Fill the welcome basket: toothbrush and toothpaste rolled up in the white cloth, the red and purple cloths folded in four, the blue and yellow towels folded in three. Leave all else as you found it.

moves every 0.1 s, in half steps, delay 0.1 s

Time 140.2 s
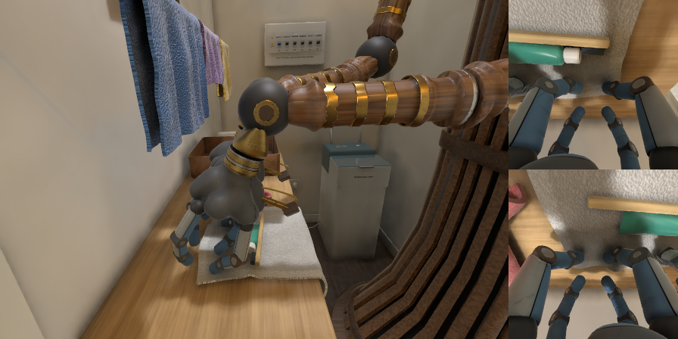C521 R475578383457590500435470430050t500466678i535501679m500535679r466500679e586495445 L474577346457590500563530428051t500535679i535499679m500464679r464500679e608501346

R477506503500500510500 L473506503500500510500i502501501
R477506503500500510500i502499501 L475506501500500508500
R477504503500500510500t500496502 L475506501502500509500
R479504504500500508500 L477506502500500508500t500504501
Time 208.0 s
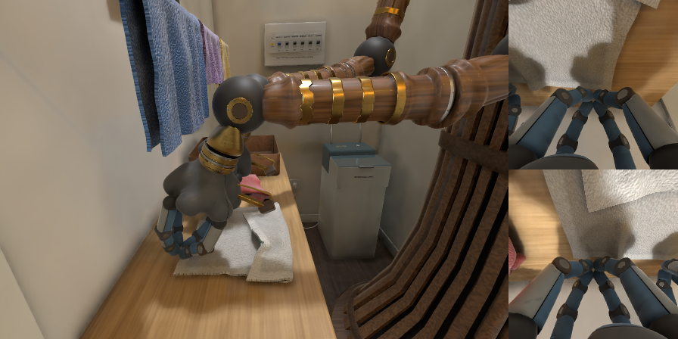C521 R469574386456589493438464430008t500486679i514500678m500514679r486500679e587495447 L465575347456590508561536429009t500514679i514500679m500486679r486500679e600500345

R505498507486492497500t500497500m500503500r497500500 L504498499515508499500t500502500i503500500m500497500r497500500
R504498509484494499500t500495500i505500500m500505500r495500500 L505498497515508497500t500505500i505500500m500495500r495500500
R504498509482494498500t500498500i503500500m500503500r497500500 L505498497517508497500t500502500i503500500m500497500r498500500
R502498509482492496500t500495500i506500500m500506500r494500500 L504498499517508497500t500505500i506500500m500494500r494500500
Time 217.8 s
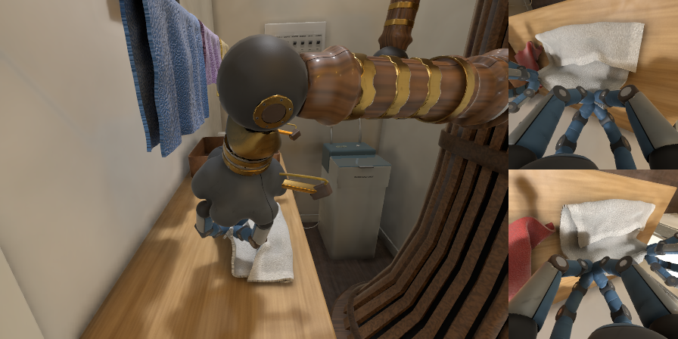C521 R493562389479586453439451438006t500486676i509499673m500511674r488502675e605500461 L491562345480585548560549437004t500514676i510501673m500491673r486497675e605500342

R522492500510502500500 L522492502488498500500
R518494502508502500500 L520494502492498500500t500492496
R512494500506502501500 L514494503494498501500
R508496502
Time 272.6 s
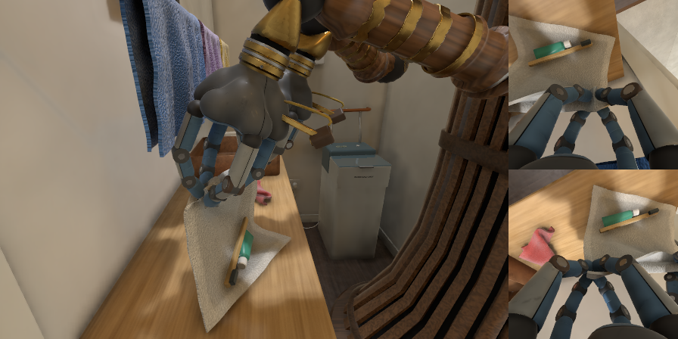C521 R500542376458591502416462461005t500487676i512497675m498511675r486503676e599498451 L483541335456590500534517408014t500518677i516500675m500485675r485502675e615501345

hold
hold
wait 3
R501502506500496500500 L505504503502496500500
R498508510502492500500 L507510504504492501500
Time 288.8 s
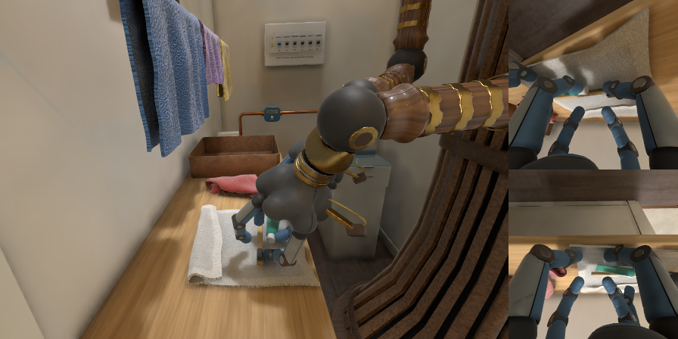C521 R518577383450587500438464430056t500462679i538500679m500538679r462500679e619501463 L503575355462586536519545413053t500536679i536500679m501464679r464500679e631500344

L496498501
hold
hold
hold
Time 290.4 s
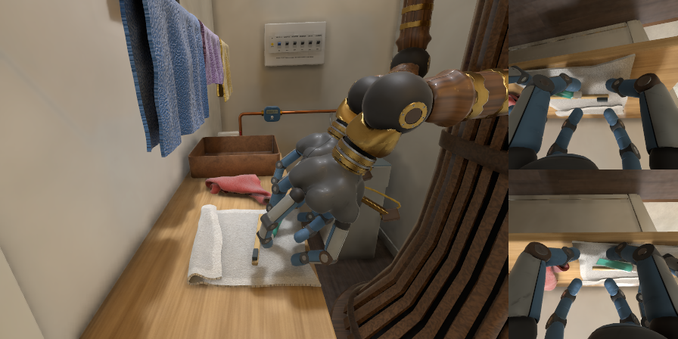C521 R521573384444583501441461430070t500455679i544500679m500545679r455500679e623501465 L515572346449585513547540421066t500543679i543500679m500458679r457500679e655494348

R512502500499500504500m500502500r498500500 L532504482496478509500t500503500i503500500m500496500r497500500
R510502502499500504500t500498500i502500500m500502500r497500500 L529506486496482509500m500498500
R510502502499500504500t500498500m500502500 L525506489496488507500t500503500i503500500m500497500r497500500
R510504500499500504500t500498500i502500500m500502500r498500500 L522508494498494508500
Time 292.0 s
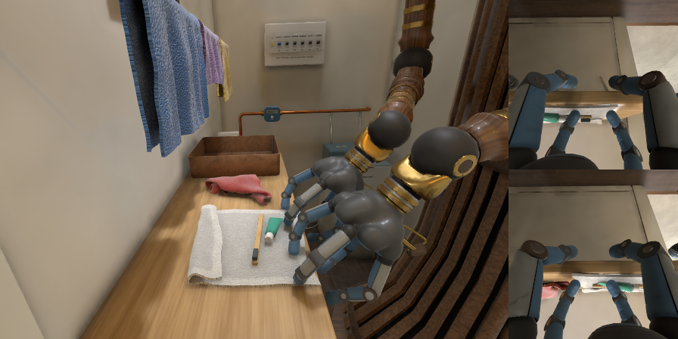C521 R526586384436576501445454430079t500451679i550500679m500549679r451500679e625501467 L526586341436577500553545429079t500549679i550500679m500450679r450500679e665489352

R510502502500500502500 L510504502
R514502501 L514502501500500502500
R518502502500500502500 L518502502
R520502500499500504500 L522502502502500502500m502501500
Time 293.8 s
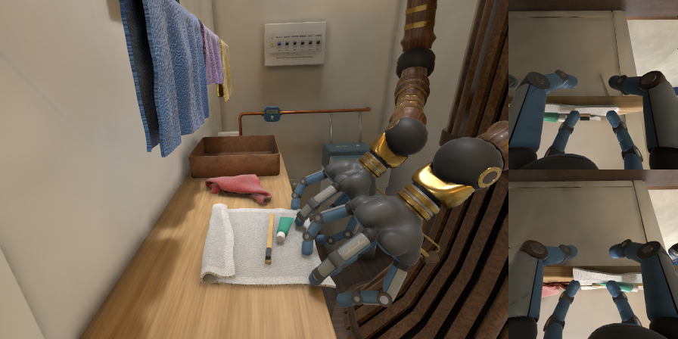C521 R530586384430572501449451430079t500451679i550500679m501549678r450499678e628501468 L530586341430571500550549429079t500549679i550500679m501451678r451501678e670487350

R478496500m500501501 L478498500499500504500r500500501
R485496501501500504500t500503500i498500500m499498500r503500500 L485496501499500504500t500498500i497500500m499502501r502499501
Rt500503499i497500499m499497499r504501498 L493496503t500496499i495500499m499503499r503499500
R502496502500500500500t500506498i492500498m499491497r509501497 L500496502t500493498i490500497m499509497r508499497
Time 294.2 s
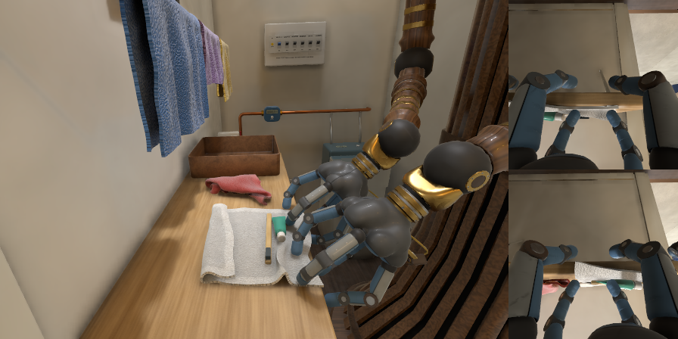C521 R526586384428569501450449430075t500453679i549500678m500548679r452500679e626501467 L526586341428569501548551429075t500547679i547500679m501453679r453501679e668488349

Rt500503500i497500500m500496500r504500500 L504494501t500497500i497500500m499503500r503499500
R504496501t500503501i498500501m500498501r502500501 Lt500498499i497500499m500504499r504500499
R504496501t500502501i498500501m500499501r502500501 L504496501500500498500t500500501i501500501m500499501r499500501
R504496501500500498500t500504501i497500501m500497501r504500501 Lt500497501i497500501m500503501r503500501
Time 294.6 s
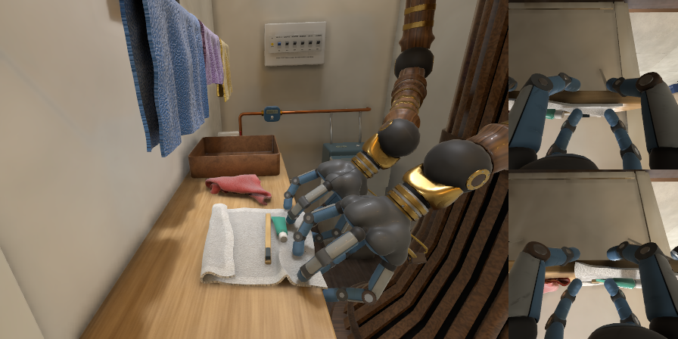C521 R526585384428570501450449430068t500456679i545500678m500544678r456500678e627501467 L526585341428570501549551429067t500544678i543500678m500458678r457500678e668488349

R504496501t500505500i496500500m500496500 L504494501
R505496503t500505500i496500500m500496500r504500500 L504494501t500495500i496500500m500504500r504500500
R506496501t500505500i495500500m500495500r506500500 L504496501t500495500i495500500m500505500r505500500
R504496501t500505500i496500500m500496500 L506496501498500498500t500495500i495500500m500505500r505500500
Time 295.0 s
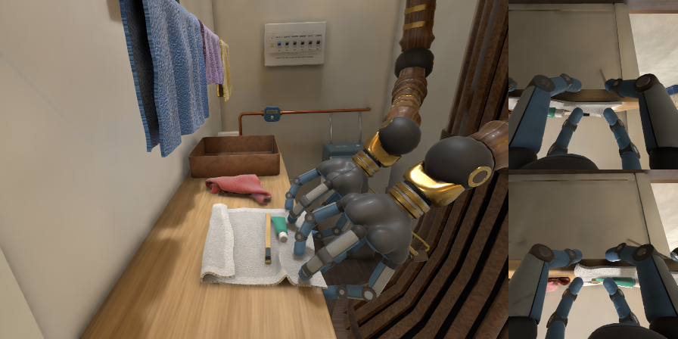C521 R527585384429570501449450430057t500462679i540500679m500539679r460500679e627501468 L527584341429570501549551429060t500539679i540500679m500460679r460500679e669488350

R504494501498500500500t500504500i495500500m500495500r505500500 L506496501t500495500i495500500m500505500r505500500
Rt500505500i495500500m500495500r506500500 L504496501500500500500t500495500i495500500m500505500r505500500
R504496501i495500500m500495500r505500500 L504496503t500495500i495500500m500505500r505500500
R504496501t500505500i495500500m500495500r506500500 L504496501t500495500i495500500m500505500r505500500
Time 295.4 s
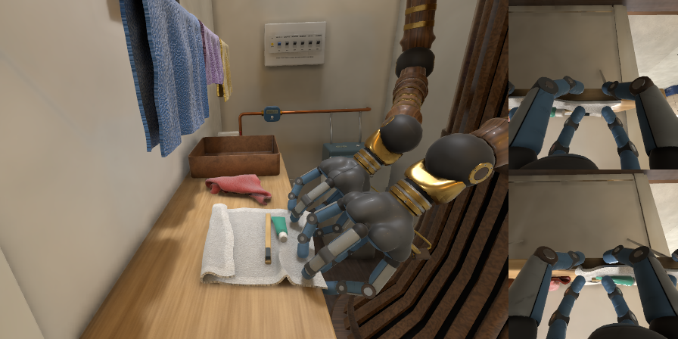C521 R528584384429571500449449430044t500469679i534500679m500533679r468500679e628501468 L527584341429571500549550429045t500532679i533500679m500467679r467500679e670487350

R504496501i495500500m500495500 L504496501t500495500i495500500m500505500r505500500
R504496501t500505500i495500500m500495500r506500500 L504496501t500498499i497500499m500503499r503500499
R504496501i495500500m500495500 L504496501t500494497i492500496m500509496r508500496
R504494501t500505500i495500500m500495500r506500500 L506494501t500495500i496500500m500505500r505500500
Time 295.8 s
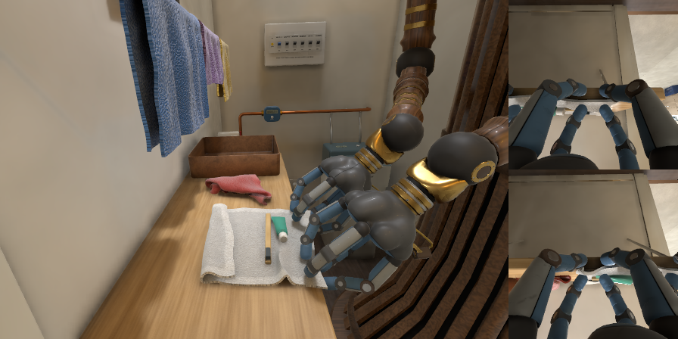C521 R528583384429571500449449430033t500474679i528500679m500527679r474500679e628500469 L528583341429571500549550429034t500527678i527500678m500473678r472500678e670487350

R504494501i495500500m500495500 Lt500498501r502500501
R504496501t500505500i495500500m500495500r505500500 L504496501t500498502i499500502m500501502r501500502
R504498501i495500500m500495500 Lt500496501i496500501m500504501r504500501
R504498501t500503499i496500498m500496498r505500498 L504496501t500495500i495500500m500505500
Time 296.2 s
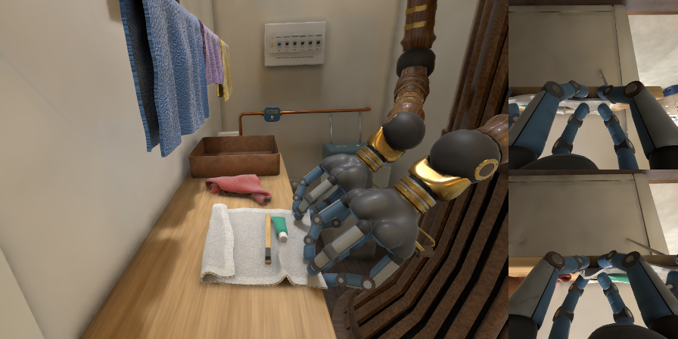C521 R529582384429570500449449430024t500479679i523500679m500522679r479500680e629500469 L529582341429571500549550429028t500523679i525500679m500476679r475500679e671486350

R504498501t500508496i489500494m500489494r512500494 Lt500494500i495500500m500506500r505500500
R504498501t500512494i484500491m500484491r518500490 L504498503t500494500i494500500m500506500r506500500
Rt500510494i485500492m500485492r516500491 Li495500500m500505500r506500500
R504500503t500507496i489501495 L504500501t500495499i494500499m500506499r506500499
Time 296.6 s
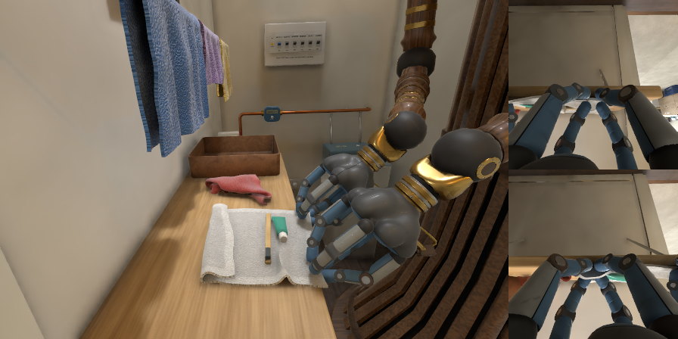C521 R529582384429570500449449430006t500486676i514498674m498512674r487502676e629500469 L529582341429571500549550429012t500515679i518500679m500483680r482500680e672486350

R505500503m502491495r511498493 L504500501t500498499i498500499m500503499r503500499
R506500501i491502495 L504500501t500494497i492500496m500509495r509500495
L504500501t500490494i486500492m500515491r516501491
Lt500488493i483500490m500518489r519501489
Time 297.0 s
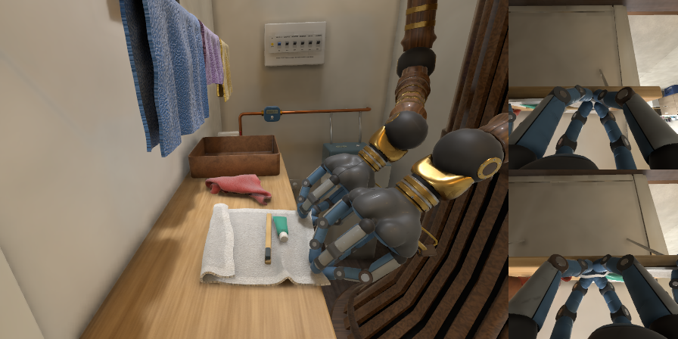C521 R530582384429570500449449430007t500486676i513499675m498513675r488502675e629500469 L530582341429571500549550429004t500512678i514500678m500488678r485499679e672486350

hold
L502500500m501513492
R502500502
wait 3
L502500500
hold
R500500502
hold
hold
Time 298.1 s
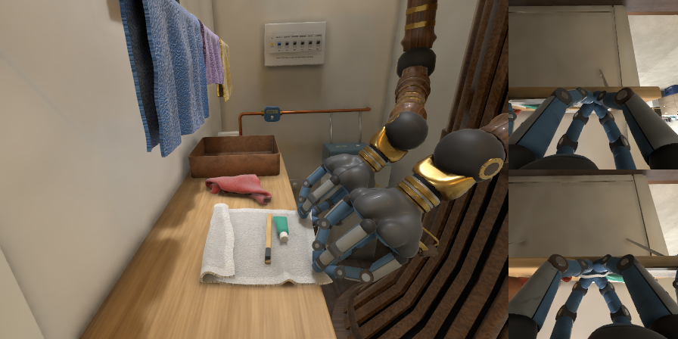C521 R530582384429570500449449430007t500486676i513499675m498513675r488502675e629500469 L530582341429571500549550429001t500511677i511500676m499490676r486498678e672486350

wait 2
L502498500
L502496500t500493496i491500495m501509495r513502493
L502496500500500502500t500501500i500500499m501499500r504502498
L500494500t500506501i506500502m501493502r497502500
L500494502t500506501i506500502m500492502r497502500
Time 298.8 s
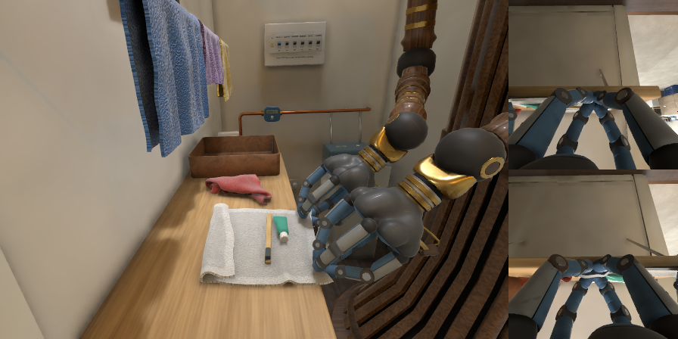C521 R530582384429570500449449430007t500486676i513498675m498513675r488502675e629500469 L530582341429570500549550429003t500512678i512500677m500489677r485499678e673486350

L500494502t500509501i507500501m500490502r494501500
Lt500505501i504500501m500495501r496501501
L502496500t500505501i506500501m500494501r495500501
L502496500500500502500t500502500m500497500
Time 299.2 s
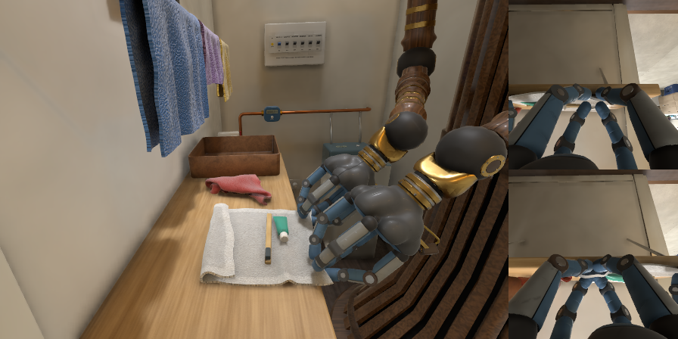C521 R530582384429570500449449430007t500486676i513498675m498513675r487502675e629500469 L530581341429570500549550429021t500521679i519500678m500480679r480500679e673485350

L502496502t500504500i506500500m500495500r495500500
Lt500502500i502500500m500498500r498500500
Lt500505500i505500500m500495500r495500500e499500506
Lt500502500i502500500m500497500r497500500
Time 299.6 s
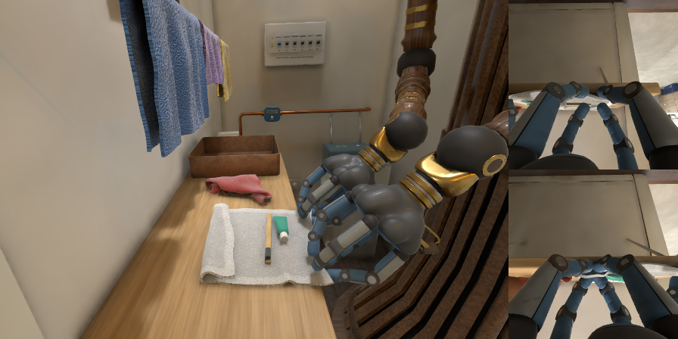C521 R530582384429570500449449430007t500486676i513498675m498513675r487502675e629500469 L530580341428569500549551429030t500525679i525500679m500475679r476500679e673485350

L498500502t500505500i506500500m500494500r494500500
L496500501500500498500t500502500i503500500m500497500r497500500
L496502501t500506500i506500500m500494500r494500500
L494502501500500498500t500502500i502500500m500498500r498500500
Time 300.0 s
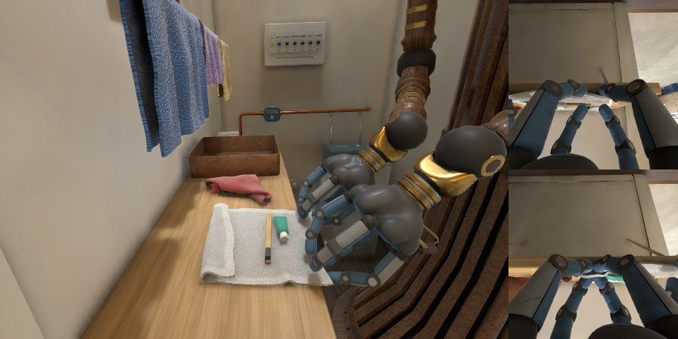C521 R530582384429570500449449430007t500486676i513498675m498513675r487502675e629500469 L529580341429570500549550429039t500529679i529500679m500471679r471500679e672486351

L494504501500500498500t500506500i506500500m500494500r494500500
L494502501500500498500t500502500i503500500m500497500r497500500
L494502501t500506500i507500500m500494500r493500500
L494504501498500498500t500502500i503500500m500498500r497500500
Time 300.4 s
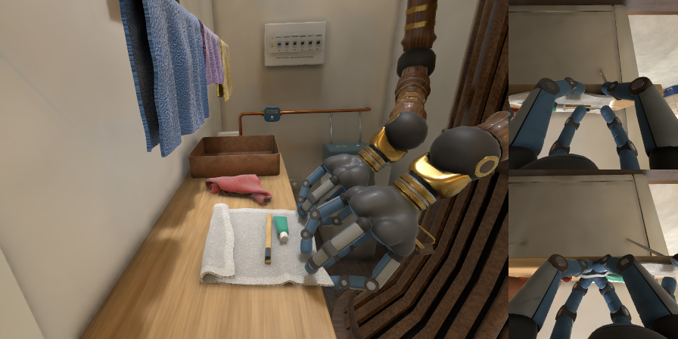C521 R530582384429570500449449430007t500486676i513498675m498513675r487502675e629500469 L528581341430571501550550429050t500535679i535500679m500465679r465500679e671487351

L496506501t500506500i506500500m500494500r494500500
L498506502t500502500i502500500m500497500r498500500
L498506502t500504500i504500500m500495500r496500500
L500508502i503500500
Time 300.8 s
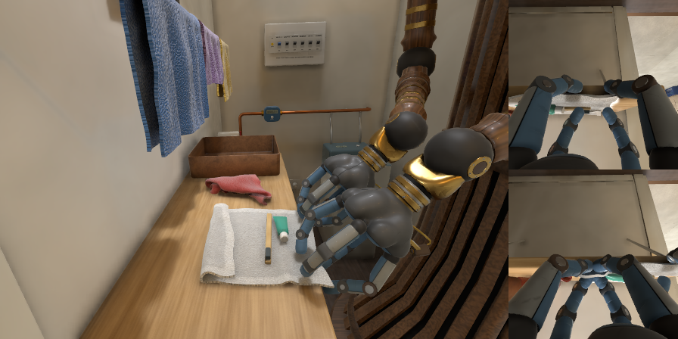C521 R530582384429570500449449430007t500486676i513498675m498513675r487502675e629500469 L527583341430572500550549429059t500539679i539500679m500461679r461500679e669488351

L500510500
L498510500
L498508502
L502506502
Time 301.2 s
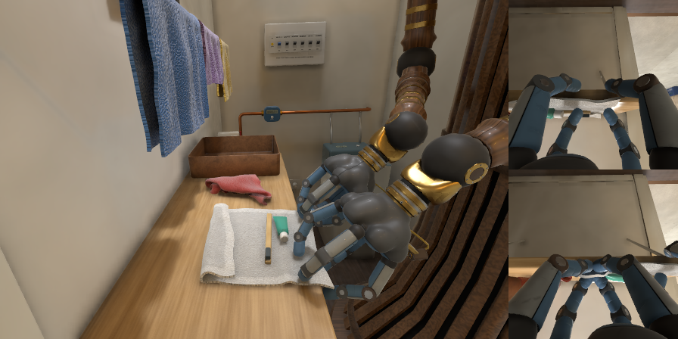C521 R530582384429570500449449430007t500486676i513498675m498513675r487502675e629500469 L526585341430572500550549429063t500541679i542500679m500458679r459500679e668488351

L506504501
L510502500
L514502501502500502500
L518502502
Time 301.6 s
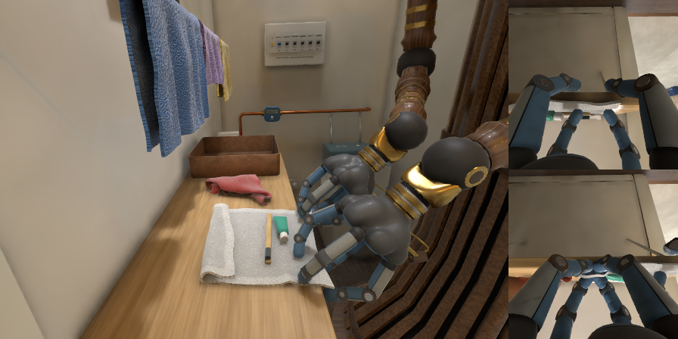C521 R530582384429570500449449430007t500486676i513498675m498513675r487502675e629500469 L527586341430571500550549429064t500541679i542500679m499458679r458499679e669488350

L520500500500500502500
L520500500500500502500m502501500
L518500502500500502500r501502500
L514500501500500502500m502502500
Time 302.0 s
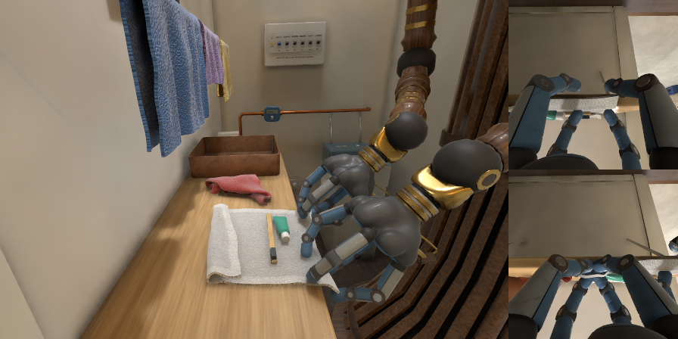C521 R530582384429570500449449430007t500486676i513498675m498513675r487502675e629500469 L531586341429570501549550429065t500541679i542500679m499457679r457499679e672486349

Lr502502500
hold
hold
hold
L500502502500500502500t500502500i502500500m502500500r499502499
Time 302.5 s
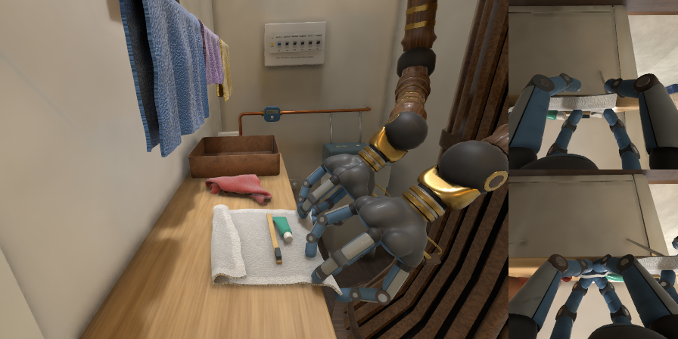C521 R530582384429570500449449430007t500486676i513498675m498513675r487502675e629500469 L532586341428569500548551429064t500541679i542500679m500458679r458500679e673486349

L498504502499500504500t500503500r498502499
L496506501501500504500t500503500i503500501m502498500r497502500
L492506500501500504500i502500500
L485504501m502497500r497501501
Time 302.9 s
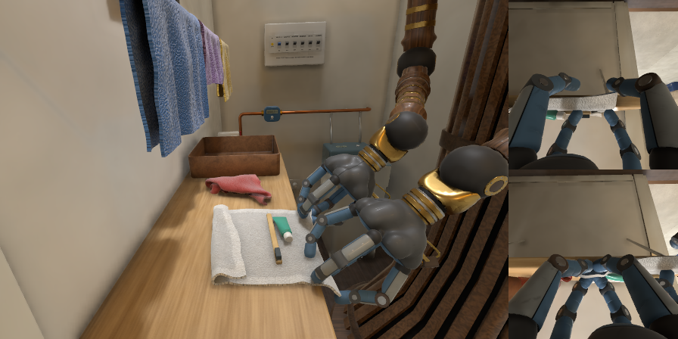C521 R530582384429570500449449430007t500486676i513498675m498513675r487502675e629500469 L531586341425567501547553429068t500545679i544500679m500457679r457500678e672486347

L479500502
L477500502r497502501
L482498500t500497499i498500500m501501500r501501500
L491496502t500496499i496500499m500504499r504501499
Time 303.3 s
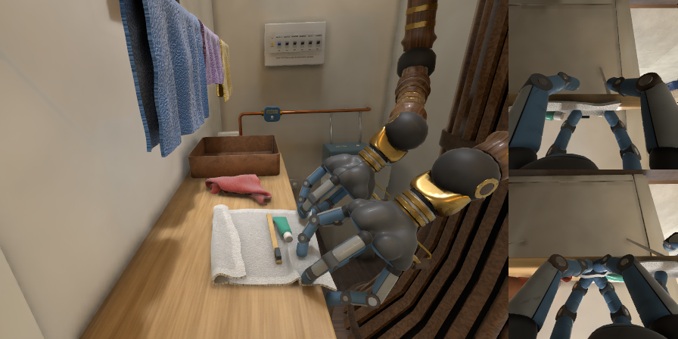C521 R530582384429570500449449430007t500486676i513498675m498513675r487502675e629500469 L527586341425567501547553429069t500544679i544500679m500456679r456500679e669488348

L498496502t500498500i498500500m500501500r501500500
L502494500500500498500
L502494500t500497499i495500499m500505499r506500499
L502494500498500498500t500498500i499500500m500501500r501500500
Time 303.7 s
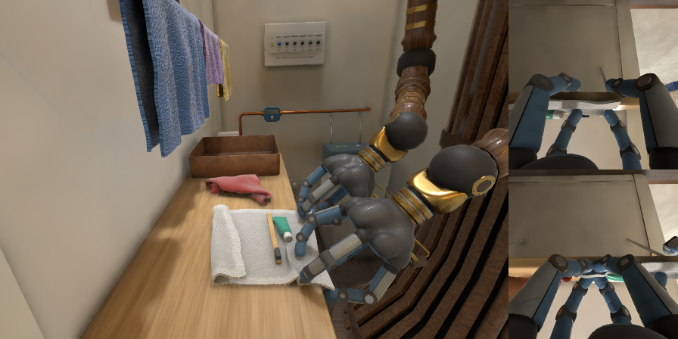C521 R530582384429570500449449430007t500486676i513498675m498513675r487502675e629500469 L527586341426567501547552429064t500541679i542500678m500458678r458500678e669488348

L504494503498500498500t500496501i496500501m500503501r504500501
L504494503500500498500t500497501i497500501m500503501r503500501
L504494501500500498500t500495500i496500500r504500500
Lt500494500i494500500m500505500r505500500
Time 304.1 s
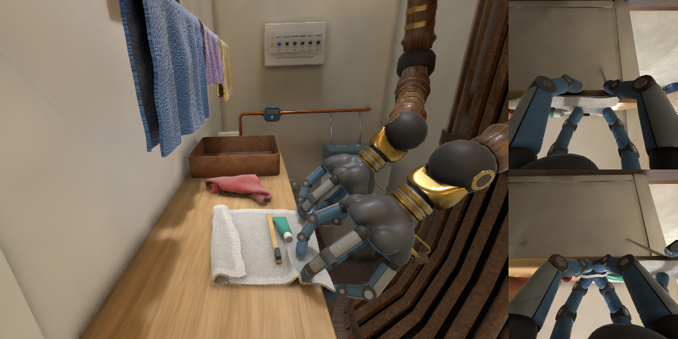C521 R530582384429570500449449430007t500486676i513498675m498513675r487502675e629500469 L527585341427569501548551429055t500537679i537500679m500462679r462500679e670487349

L504494501500500498500t500495500i495500500m500505500r505500500
Lt500495500i495500500m500505500r505500500
L502496500t500494500i494500500m500505500r505500500
L504496501498500498500i495500500m500505500r505500500e502500511
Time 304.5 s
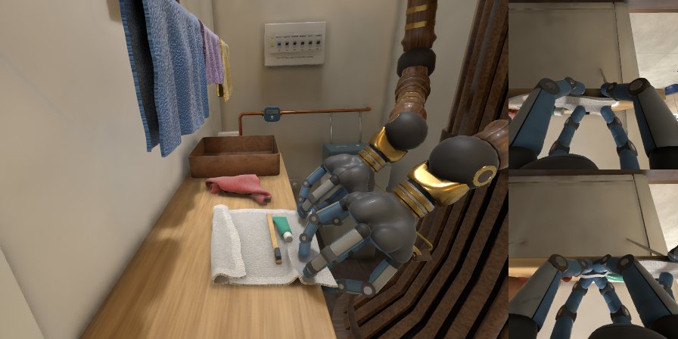C521 R530582384429570500449449430007t500486676i513498675m498513675r487502675e629500469 L528584341428570501549551429041t500528679i530500679m500468679r469500679e670487349

L504494501t500495500i494500500m500505500r505500500e502498513
L502494500i495500500m500506500r506500500e501498504
L502494502t500495500i494500500m500506500r506500500e502498500
L504496501m500506500r506500500e504500501
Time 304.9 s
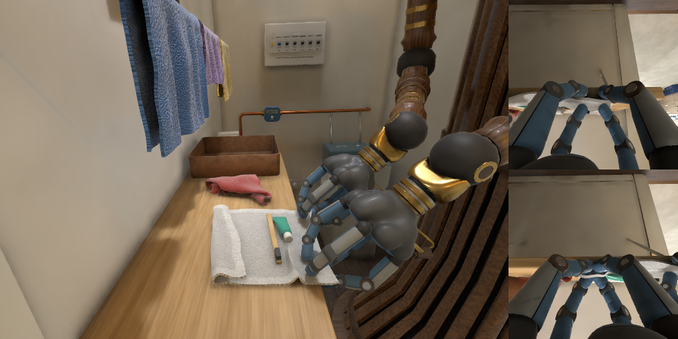C521 R530582384429570500449449430007t500486676i513498675m498513675r487502675e629500469 L528583341429570500549550429031t500524679i525500679m500474679r474500679e671487351

L504496501t500496498i494500497m500505497r505500497e504500503
L504496501t500491496i488500494m500512494r512500494
L504496501500500498500t500488494i482500491m500517491r517500491
Lt500490495
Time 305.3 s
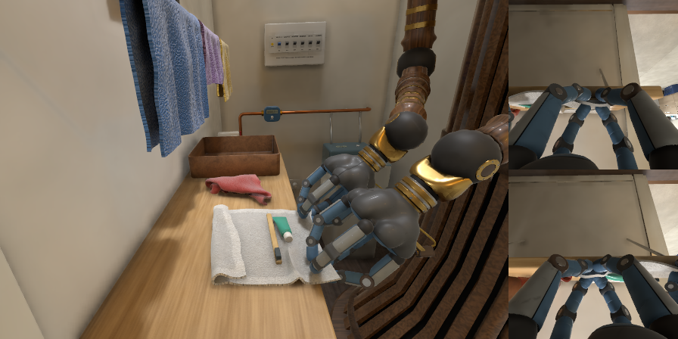C521 R530582384429570500449449430007t500486676i513498675m498513675r487502675e629501469 L529582341429571500550550429009t500514675i513502674m498486674r485499675e672486351

L502498500
hold
L504500501
hold
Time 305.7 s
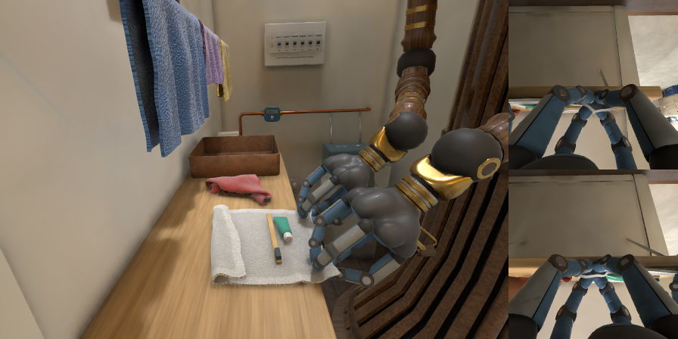C521 R530582384429570500449449430007t500486676i513499675m498513675r488502675e629501469 L529582341429571500550550429008t500514675i512502674m497487674r486498675e672486351

L504500501
L504500501
L504500501
hold
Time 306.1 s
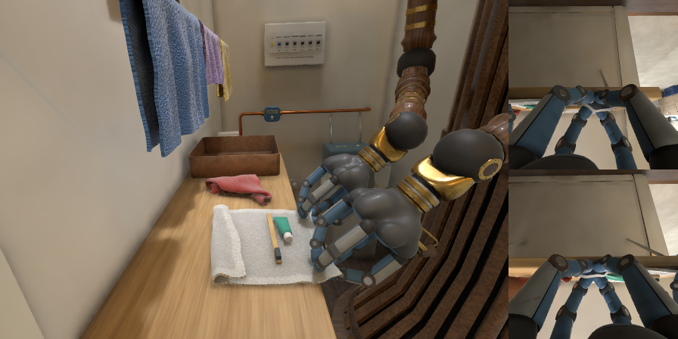C521 R530582384429570500449449430007t500486676i513499675m498513675r488502675e629501469 L530582341429571500550550429008t500514675i512502674m497487674r486498675e672486351

hold
hold
hold
L502500500
L500502500
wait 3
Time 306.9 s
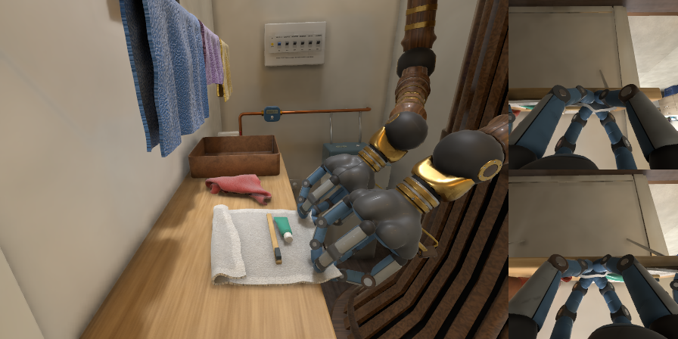C521 R530582384429570500449449430007t500486676i513499675m498513675r488502675e629501469 L530583341429571500549550429008t500514675i512502674m497487674r486498675e672486351

R500494500501500496500 L502494500500500498500
R500488500501500494500 L500486500499500494500
R498484502502500492500 L496482501500500492500
R495482503500500488500 L496480501500500490500
